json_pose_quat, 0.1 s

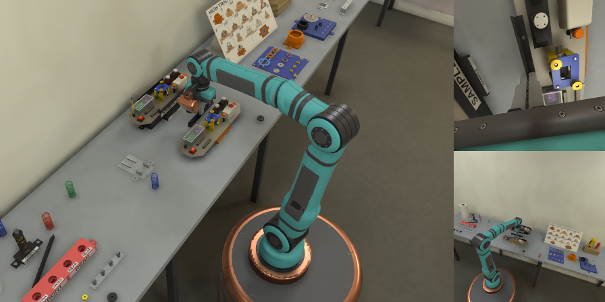R 465 -271 935, 0 0 -100, -94 35 0, 1. Camera 201 1031 2125, 8 -68 -73, -98 -17 6
{"arm": {"position": [0.465, -0.271, 0.935], "rotation": [0.002, 0.572, -0.820, 0.000], "gripper": 0.001}}

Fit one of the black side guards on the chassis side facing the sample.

{"arm": {"position": [0.465, -0.270, 0.930], "gripper": 0.003}}
